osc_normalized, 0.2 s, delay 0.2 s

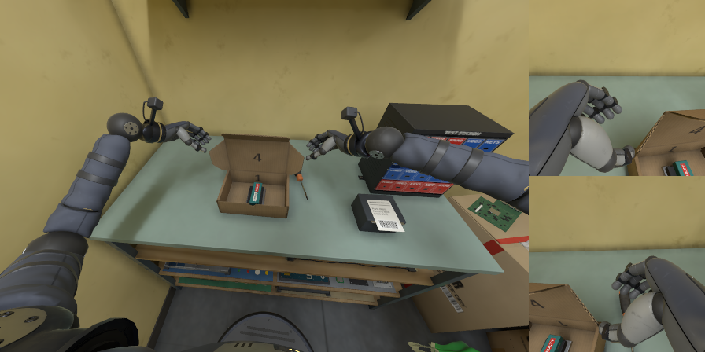R 616 -87 206, 8 70 -71, 99 -12 -1, 48, tips 15 15 124, 21 78 125, 4 79 125, -12 79 122, -28 81 109. L 612 277 208, 11 -70 -71, -99 -16 0, 48, tips 15 -15 124, 21 -79 125, 4 -78 125, -13 -79 122, -28 -81 109. Base. Head 7 46. Camera 130 10 572, 69 8 -72, 12 -99 0

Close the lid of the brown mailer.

[0.040, 0.022, -0.018, 0.003, -0.013, 0.100, 0.00, 0.000, 0.000, 0.000, 0.000, 0.000, 0.000, 0.000, 0.000, 0.000, 0.000, 0.000, 0.000, 0.000, 0.000, 0.000, 0.037, -0.025, -0.019, -0.005, 0.005, -0.108, 0.00, 0.000, 0.000, 0.000, 0.000, 0.000, 0.000, 0.000, 0.000, 0.000, 0.000, 0.000, 0.000, 0.000, 0.000, 0.000, 0.000, 0.000, 0.000, 0.000, 0.000]
